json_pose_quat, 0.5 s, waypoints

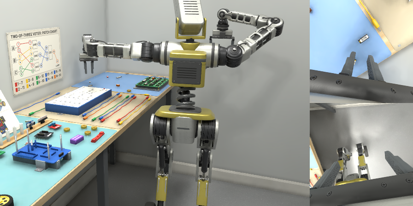R 309 -171 266, 0 -1 -100, 0 -100 1, 110. L 328 654 93, 0 0 -100, -47 88 0, 29. Base. Camera -1616 -80 536, 94 14 -30, 16 -99 2
{"right": {"position": [0.309, -0.171, 0.266], "rotation": [0.004, 1.000, 0.000, 0.000], "gripper": 0.110}, "left": {"position": [0.328, 0.654, 0.093], "rotation": [0.002, -0.245, 0.970, -0.002], "gripper": 0.029}, "base": [0.000, 0.000, 0.000]}

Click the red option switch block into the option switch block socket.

{"right": {"rotation": [0.000, 1.000, 0.000, 0.000]}, "left": {"position": [0.318, 0.678, 0.093], "rotation": [0.003, -0.262, 0.965, 0.001]}}
